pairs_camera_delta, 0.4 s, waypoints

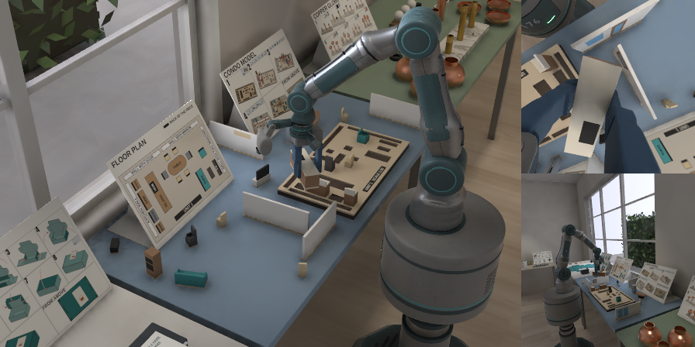R 116 -4 2219, -1 84 54, -97 13 -22, 43. Base. Camera 1463, -1 -81 -58

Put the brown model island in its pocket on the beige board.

position x=+82 y=-27 z=+89 rotation rx=-0.4 ry=-23.4 rz=-16.0 grip=-6
